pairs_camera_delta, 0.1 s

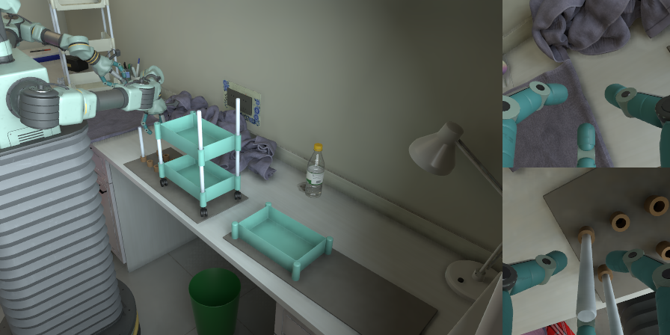R -405 -159 1815, -3 86 51, -22 49 -84, 42, tips 0 -28 147, 25 15 147, -26 15 147. L -571 -382 1857, 49 43 76, 66 39 -64, 40, tips 0 28 147, 24 -14 146, -25 -14 146. Base. Camera 1699, 2 -86 -51

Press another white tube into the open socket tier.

R: position x=-1 y=+47 z=+28 rotation rx=+0.2 ry=+0.1 rz=-0.2 grip=-23 thumb thumb_x=+0 thumb_y=+13 thumb_z=+0 index index_x=-11 index_y=-7 index_z=+0 middle middle_x=+11 middle_y=-6 middle_z=+0 | L: position x=+0 y=+0 z=+0 grip=+1 thumb thumb_x=+0 thumb_y=+0 thumb_z=+0 index index_x=+1 index_y=-1 index_z=+0 middle middle_x=-1 middle_y=+0 middle_z=+0 | base forward=+0 left=+0 turn_left=+0.0
